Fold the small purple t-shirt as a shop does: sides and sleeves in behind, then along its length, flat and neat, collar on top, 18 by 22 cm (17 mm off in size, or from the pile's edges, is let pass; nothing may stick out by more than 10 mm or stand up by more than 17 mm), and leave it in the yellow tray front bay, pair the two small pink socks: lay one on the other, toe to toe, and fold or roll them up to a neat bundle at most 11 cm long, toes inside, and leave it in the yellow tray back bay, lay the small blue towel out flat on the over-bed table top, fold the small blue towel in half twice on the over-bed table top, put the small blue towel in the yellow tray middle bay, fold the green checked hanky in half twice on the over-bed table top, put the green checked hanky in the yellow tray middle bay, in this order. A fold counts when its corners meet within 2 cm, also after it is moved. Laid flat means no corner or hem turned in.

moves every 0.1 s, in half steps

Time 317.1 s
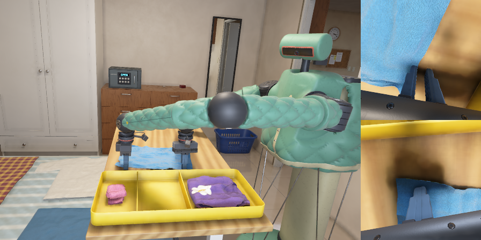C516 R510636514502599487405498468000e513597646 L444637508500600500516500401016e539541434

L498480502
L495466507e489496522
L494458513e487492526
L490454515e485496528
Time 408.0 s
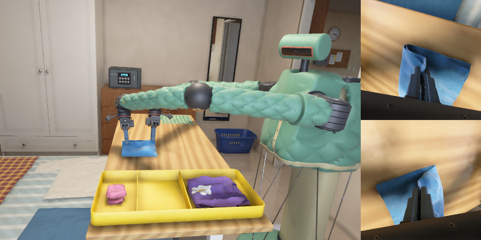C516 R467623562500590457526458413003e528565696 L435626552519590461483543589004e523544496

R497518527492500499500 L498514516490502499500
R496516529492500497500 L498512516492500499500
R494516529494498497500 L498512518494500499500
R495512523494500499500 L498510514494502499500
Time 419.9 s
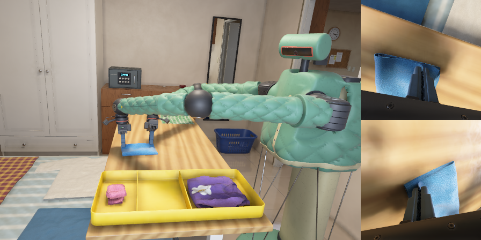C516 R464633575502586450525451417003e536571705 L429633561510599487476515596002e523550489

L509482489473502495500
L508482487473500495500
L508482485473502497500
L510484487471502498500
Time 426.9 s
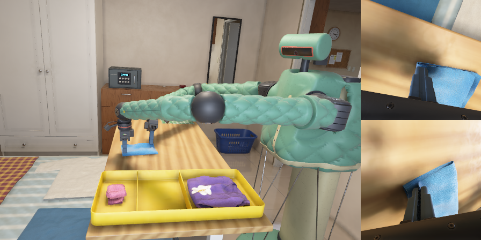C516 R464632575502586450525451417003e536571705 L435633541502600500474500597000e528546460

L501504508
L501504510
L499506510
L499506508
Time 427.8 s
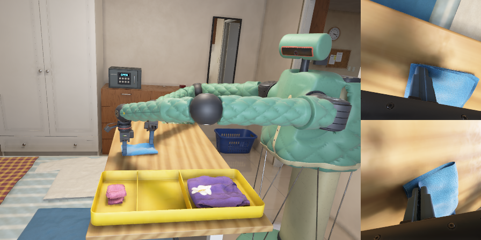C516 R464632575502586450525451417003e536571705 L434636545502600500474501597000e527549464

L502492500
L502486498
L502474498
L502464500e496492519
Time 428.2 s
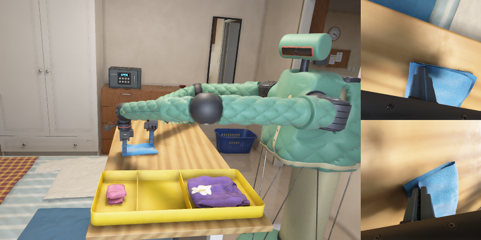C516 R464632575502586450525451417003e536571705 L434633545502600500474501597000e527548463

L503458506
L500460512
L498466516
L496472519
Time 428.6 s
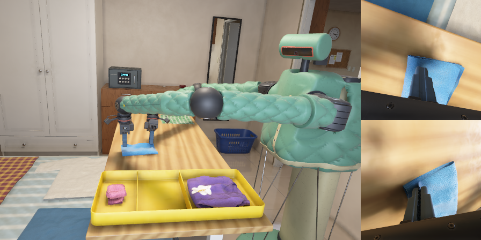C516 R464632575502586450525451417003e536571705 L433626547502600500474500597000e527543465

L498482514
L499490510
hold
hold
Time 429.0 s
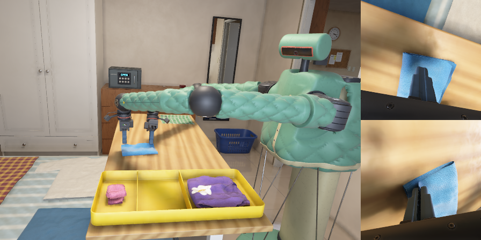C516 R464632575502586450525451417003e536571705 L432623550502600500474501597000e526543468

hold
L504498500
hold
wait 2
R502496498502500498516
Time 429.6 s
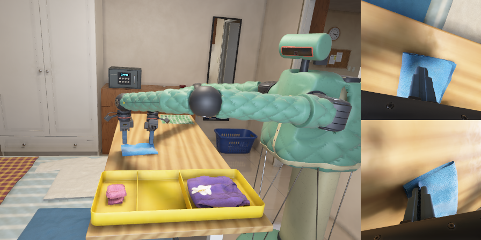C516 R464632575502586450525451417003e536571705 L433624550502600500474500597000e526543468

hold
R502492500
R500488504
R501482506504500501500
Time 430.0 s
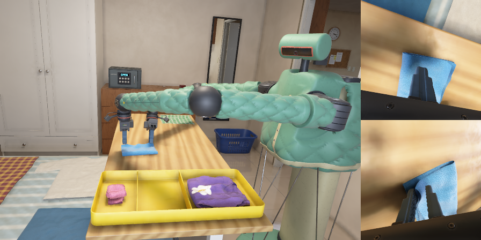C516 R464631576503587450525451416019e536571705 L433624550502600500474500597000e526543468

R501478508508500501500
R499472510517500504500
R499472508525502507500
R500470502529502508500
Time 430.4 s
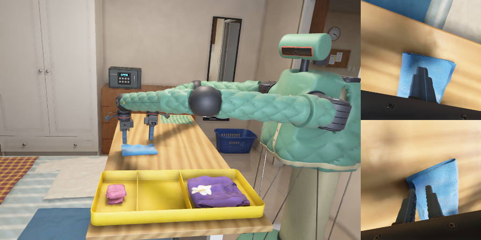C516 R463626578500593463525464410019e534566704 L433624550502600500474501597000e526543468

R504474498533502510500
R505478491537502509500
R506482485535504510500e457462443
R506486483531504508500e458468441
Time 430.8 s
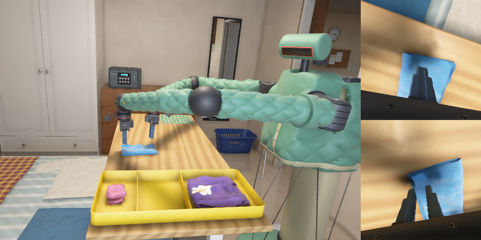C516 R464622576492599488525490404019e527557695 L433624550502600500474500597000e526543468

R506488487527502509500
R505492491517502504500 L504496500
R503496496506500501500
hold
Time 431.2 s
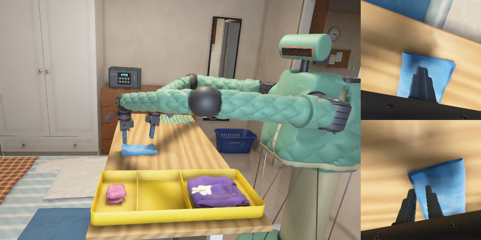C516 R464622575490599498524501403019e523553689 L433624550502600500474500597000e526543468

R502496500
hold
hold
R505494505500502500500 L506496497502500500532
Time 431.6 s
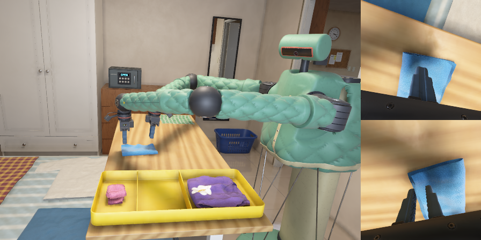C516 R464621575490599498524501403019e523553689 L433624550502600500474500597000e526543468

R508490515500504500500 L512496497e499508508
R510482533498508500500 L522494495502498502500
R514474551498512500500 L530492494504498501500
R521470572500516498500 L537496493506496501500
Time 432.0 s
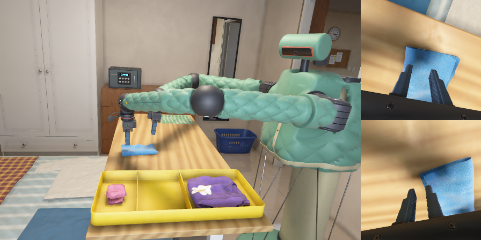C516 R466618583490599498517500401019e528552696 L437623549501600503473498596032e527541463

R525468586500520498500 L543498493508496501500
R526468595500520496500 L547502492508498501500
R528470595499520492500 L548506494508498501500e508512471
R530476595501520490500 L546514496508498501500
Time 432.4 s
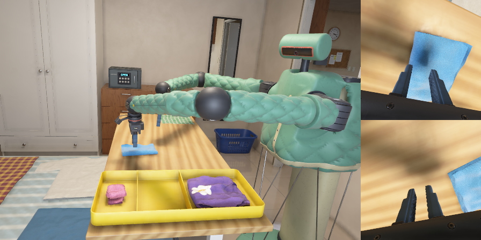C516 R472612604493600499502499400019e540551711 L447625548500600509471492595032e531541453

R530482593501520492500 L542518499508498501500
R526486579501516492500e546500543 L532522498
R522490564501512492500e534500530 L520520498504500500500
R515494540501508494500e518500516 L512514499
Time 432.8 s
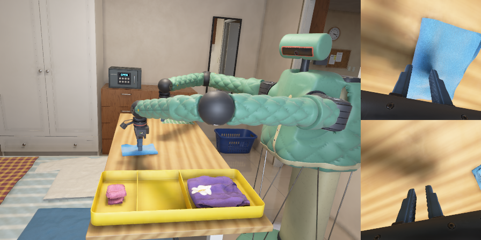C516 R477610620499600499491499400019e552550722 L453630548500599512470488595032e533544447

R511496525 L508510499
R505496509502502498500
hold
R502496498 L502496498
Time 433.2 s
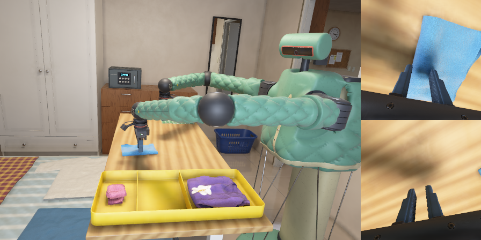C516 R478610623500600500489500401019e554550724 L453631549500599512470488595032e533544447

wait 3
L502496498
hold
L502496498
hold
hold
L503500496
L503504492
L503510492
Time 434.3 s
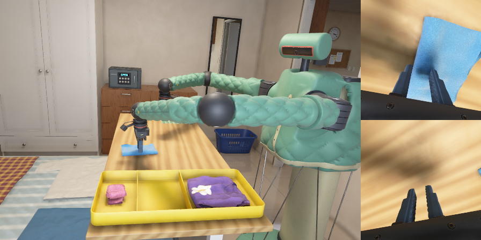C516 R478610623500600500489500401019e554550723 L453631548500599512470488595032e533545446

L503514494
L503514496
L504514498
L502510498
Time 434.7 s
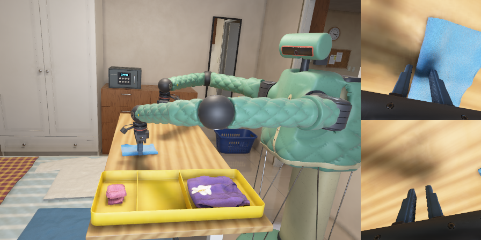C516 R478610623500600500489500401019e554550723 L453635547500599512470488595032e533547446

L502508500
L502504500
hold
L502498498
hold
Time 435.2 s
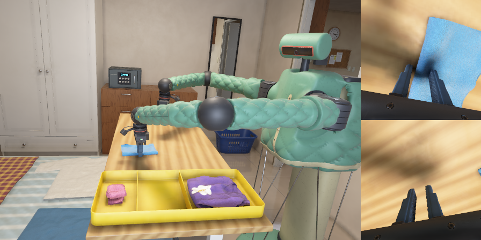C516 R478610623500600500489500401019e554550723 L453636547500599512470488595032e533548446

hold
L502498500500500500497
hold
L502498502502500502497
L500498504504500501500
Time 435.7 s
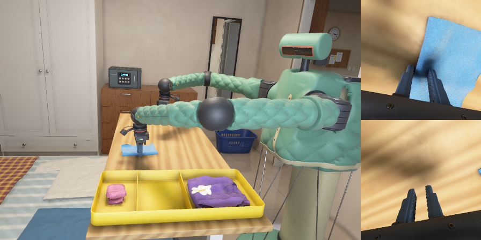C516 R477610623500600500489500401019e554550723 L453636547500599513470488595027e533548446

L501498506504500500497
L501498506
L501498506502500502497
L501498506e496510513
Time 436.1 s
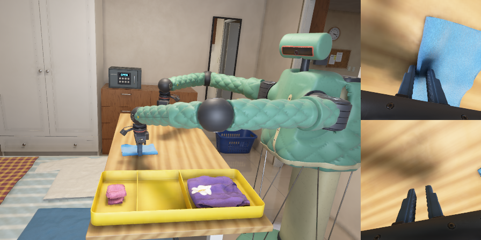C516 R478610623500600500489500401019e554550723 L453636548500599514470486595022e532549446

L501498506504500501497e494508515
Le494512515
Re491500493 L502498500502500500497
L502498500
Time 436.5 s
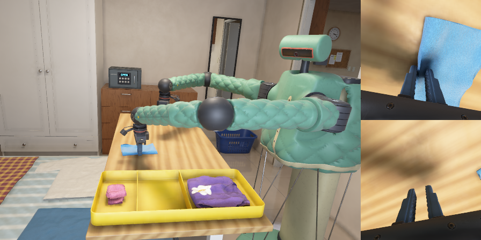C516 R478610623501600500489500401019e554551723 L453636549500599516470485594016e532548447

L502498500500500500497
hold
L502498500500500500497
hold
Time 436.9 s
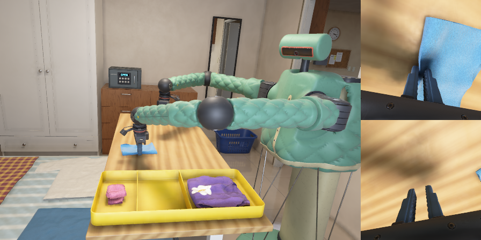C516 R478610623500600500489500401019e554550723 L452637550500599516470485594011e532548447

L502498498500500502497
hold
L504496498500500500497
hold
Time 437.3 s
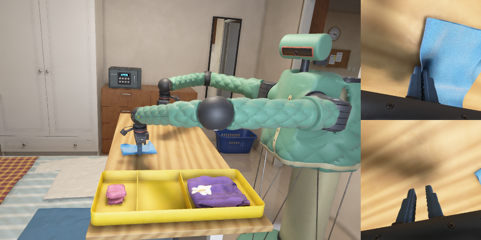C516 R478610623500600500489500401019e554550723 L453637549499599516470485594002e532548447

L502498500
hold
R504496498500500502515 L502496500500500500528
R504496498500502502500
R503496496500508500500 L502494498
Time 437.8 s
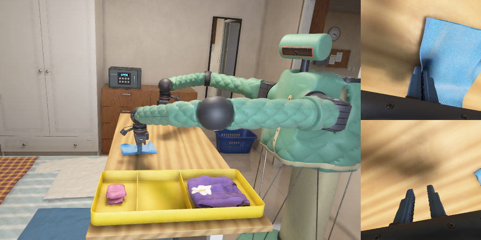C516 R478610623500600500489500401033e554550724 L452636550500599515470485594010e532548447

R505496493500514500500 L504492498
R505498489500520500500 L504490498
R506498485500528500500 L502486498498500500500
R508496483500534500500 L502484498
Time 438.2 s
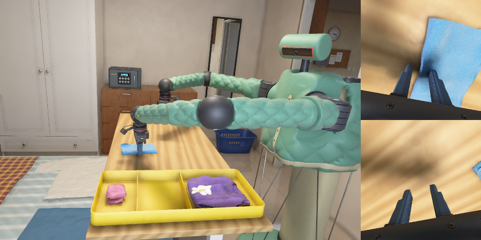C516 R478610621500600500474500403034e553550723 L452635549500599515470486594030e532547447

R510498481500536500500 L502484500
R508498481500536500500 L502484498498500500500
R507498479500536500500 L502484498
R507498479500538500500 L502484498
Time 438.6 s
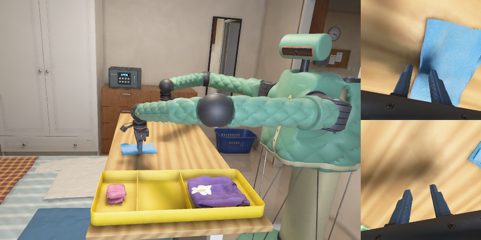C516 R479610617500600500448500414034e551550721 L452632549500599514470487595030e532545447

R507500479500538500500 L500484498500500498500
R507500477500536500500e480498482 L500484498
R507498477500536500500 L500484498
R507498477500536500500 L500484496
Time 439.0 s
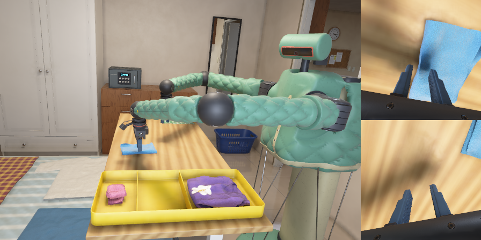C516 R480610612500600500426500432034e548550719 L452629549501599513470487595030e532544448

R507500477500536500500 L498484496500500498500
R505498477500536500500 L498484498
R505498475500536500500 L496486500498502498500
R505500475500538500500 L494488499
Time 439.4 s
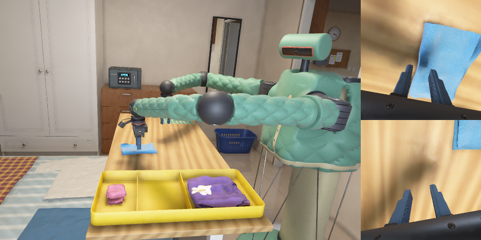C516 R481611607500600500411500455034e545550716 L451627549502599513471489595030e532544449

R505500475500538500500 L494488499498500498500
R505500473500536502500e477498477 L494490499
R504500471500536502500 L492490501498500498500
R504498471498536500500 L492492501498500498500
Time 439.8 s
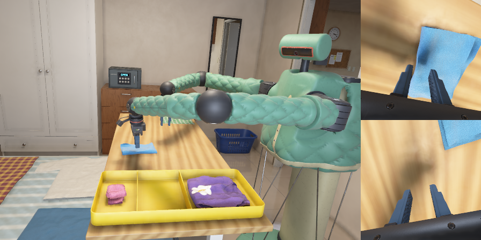C516 R482612602499600500402499482034e542549713 L449625549503599511471490595030e531543451

R503500473498536500500 L490492501498500498500
R502502471498536502500 L492492501
R502502469498538502500 L492492501498500498500
R502500469498536502500 L492492499
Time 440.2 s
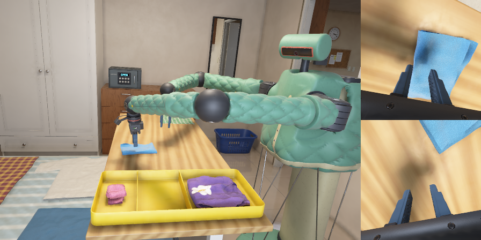C516 R482613596499600499401499510034e539550709 L446624550505599509470492595030e530543454

R500500470498536502500 L490494501
R500502468498536502500 L490494501
R500504466498538502500e474502473 L490494501498500498500e490508533
R500504468499536504500 L490494499
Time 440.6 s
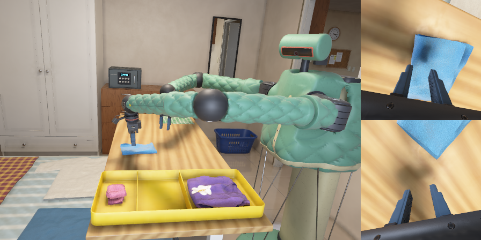C516 R481614589497600498407498537034e535551705 L443624550506599509470493595030e529543457

R500502466499536504500 L490494497
R501504464498536502500 L492496497
R499504462500536502500 L490496497
R499506462500536504500 L490496497
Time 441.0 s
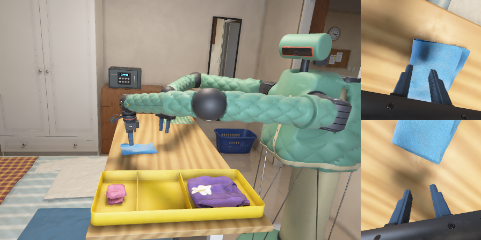C516 R481615582494600499421496561034e530551699 L441623550506599508470494595030e528543459

R497508460499536504500 L490496497
R493510457499536504500 L490496497
R488512453500536504500e466510450 L490498497
R486514449501538506500e462510440 L489498495
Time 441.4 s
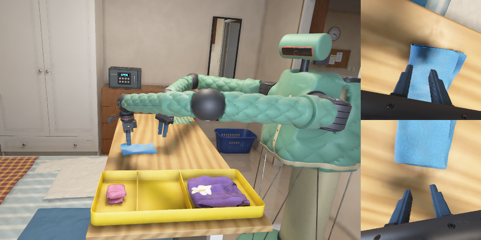C516 R479618573491600500441494580034e524553691 L438623550506599508470494595030e528544461

R483516448501538506500e462512440 L489498495
R484518450501536506500e464514440 L491498495
R484514456500528504500 L494498497
R489512463500524504500 L496498499
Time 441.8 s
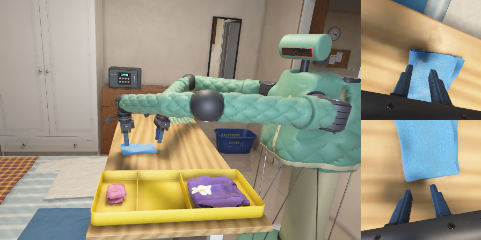C516 R474623562488599504464492593034e518554680 L435624549506599508470494595030e527545463

R495506476500516504500 L498498498
R498502486500508502500 L500496500
R499500492500504500500 L502496500
hold
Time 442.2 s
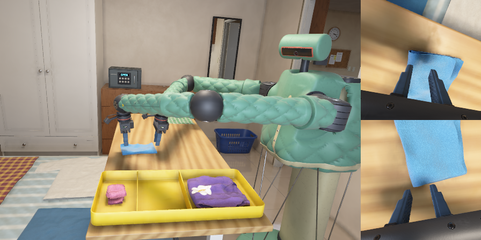C516 R473624559487599505472492596034e516555676 L435624549506599508470494595030e527545463

hold
hold
R499508494504500498500 L507504477494500499517e496506515
R497520488507500495500 L510512454490500499500
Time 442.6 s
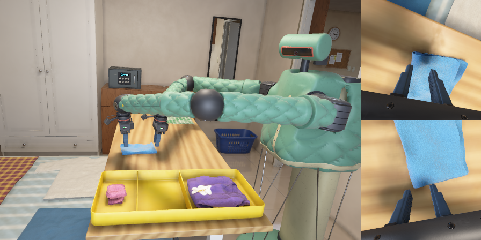C516 R473626558489599507472490595034e515555675 L435625546507600505470497595033e527545463

R496528484508500497500 L511518446492500499500
R494532487 L512524448
R497530492 L510522465
R500526498 L508520481
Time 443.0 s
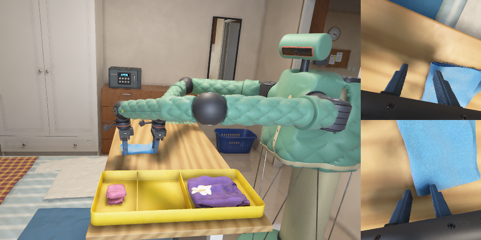C516 R471633556490599509472488595034e513558670 L437630537507600503471499596047e529546457

R502518500 L505514495
R504512500 L502510500
R504506498 L500506504e491520525
R502504498 L499506506e492514529
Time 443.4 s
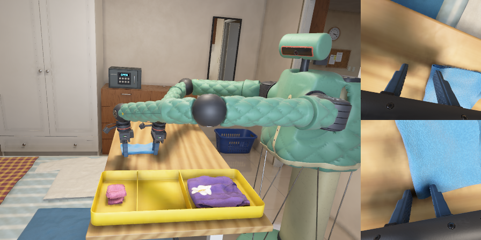C516 R471636556490599509472488595034e513560670 L437633538507600503470499596047e529548457

L497506510e490516533
R502500498 L498506512e488526534
L498504512
L499508510
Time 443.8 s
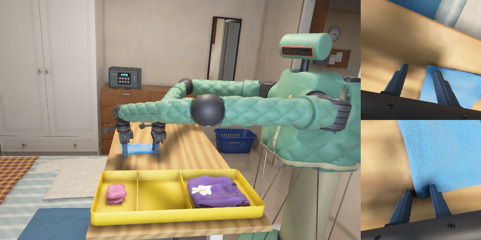C516 R471636556490599509472488595033e513560670 L436635540507600503470500596047e528549460

L499504506
L500500504
L502500504
L502498502
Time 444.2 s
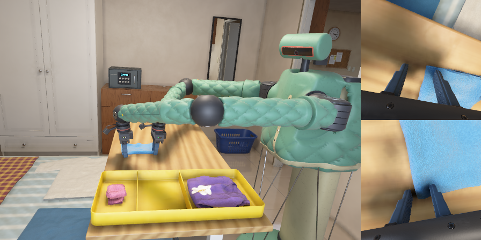C516 R471636556490599509472488595033e513560670 L435636542507600503470499596047e527549461

L502492500
L502482500
L501474508504500501500
L498472516510500503500
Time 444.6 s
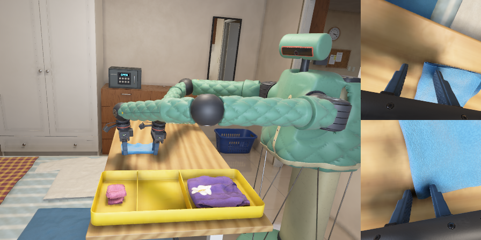C516 R471636556490599509472488595033e513560670 L435632543506600505470497596047e527549461

L496478519512500502500
L496486517510500501500
L499494510506500501500
hold
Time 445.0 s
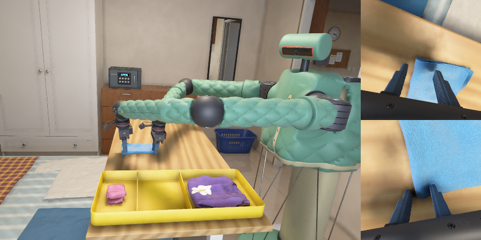C516 R471636556490599509472488595033e513560670 L434630546505599511471491595047e528550461

hold
hold
L501504506e493512527
L498512512502500502500
